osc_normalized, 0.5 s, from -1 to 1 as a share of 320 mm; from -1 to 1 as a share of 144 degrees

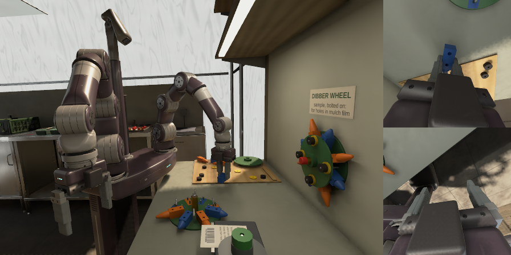R 230 -402 147, 1 -1 -100, 0 -100 1, 94. L 416 99 70, 1 1 -100, -99 17 -1, 24. Base. Camera 634 -662 403, -43 89 -15, 90 43 -4

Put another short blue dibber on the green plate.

[-0.001, -0.002, -0.001, 0.000, 0.000, 0.000, -1.00, -0.145, -0.308, -0.049, 0.001, 0.000, 0.061, 1.00, 0.000, 0.000, 0.000]
